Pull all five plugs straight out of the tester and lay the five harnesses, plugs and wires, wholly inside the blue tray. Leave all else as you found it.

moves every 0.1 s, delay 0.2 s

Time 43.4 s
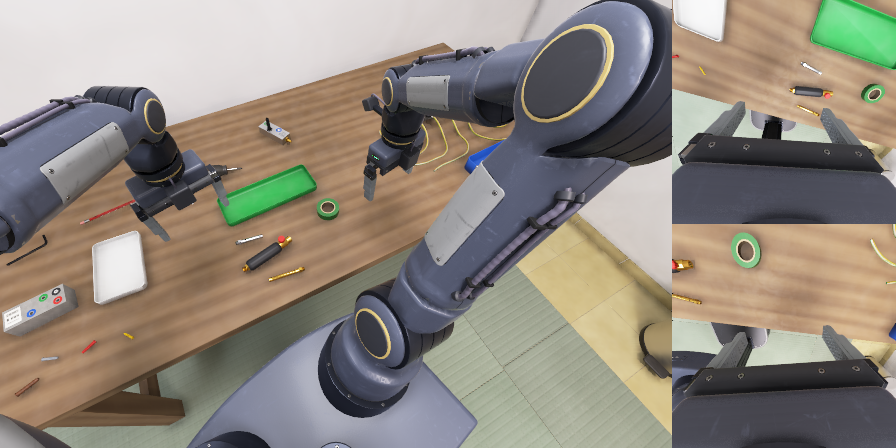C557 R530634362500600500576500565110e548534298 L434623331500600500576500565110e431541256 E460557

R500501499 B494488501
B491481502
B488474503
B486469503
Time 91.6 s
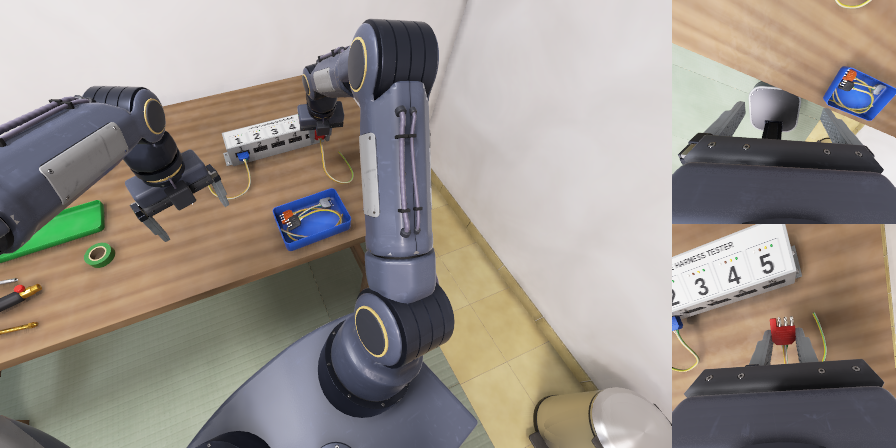C557 R489652420493595530599503515032e518554341 L434623331500600500576500565110e432541256 E460557

R498456492505517505500
R498461488505517506500
R498466483506517507500
R498473477505517507500
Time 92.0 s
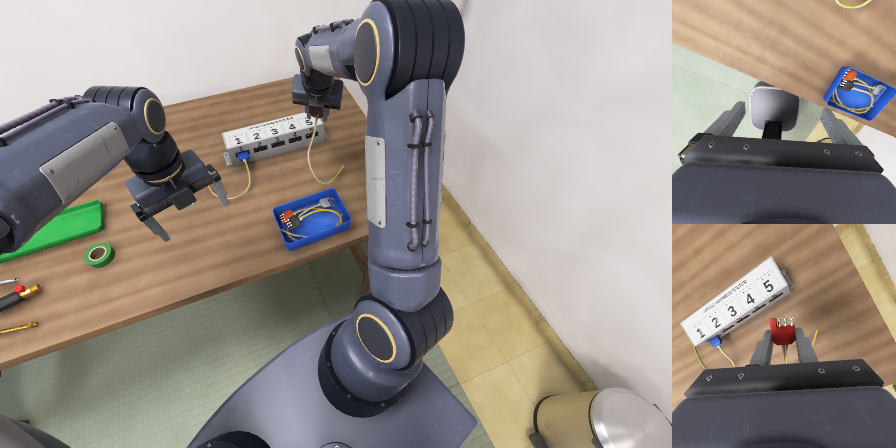C557 R488632418494592539599511490032e519544329 L434623331500600500576500565110e432541256 E460557

R497482472504516508500
R496490466504516508500
R496496461504516508500
R495501457504517509500
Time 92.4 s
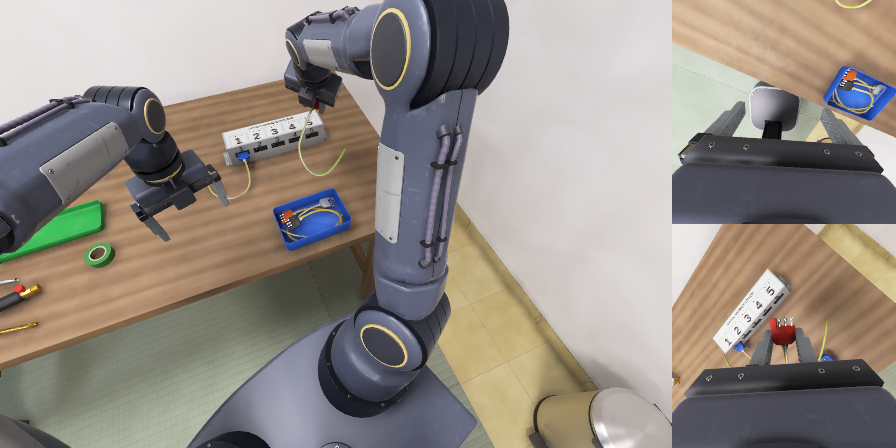C557 R487620409495588547592523467032e523537317 L434623331500600500576500565110e432541256 E460557

R495504455504516509500
R495505454504516510500
R496505458503515510500
R497504465502513508500
